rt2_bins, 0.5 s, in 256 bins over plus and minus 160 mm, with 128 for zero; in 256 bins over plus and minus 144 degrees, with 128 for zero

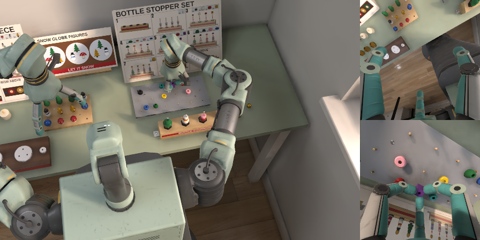R 580 -247 31, 0 0 -100, 8 100 0, 17, tips 0 -16 131, 15 8 132, -15 8 132. L 352 153 375, 0 0 -100, 0 -100 0, 142, tips 0 82 147, 71 -41 147, -71 -41 147. Base. Camera -248 -54 1315, 45 -13 -88, -22 -98 3

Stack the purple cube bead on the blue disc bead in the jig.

0 73 88 172 128 128 131 250 128 128 128 128 128 128 128 128 128 128 128 128 128 128 128 0 128 128 128 128 128 128 128 128 128 128 128 128
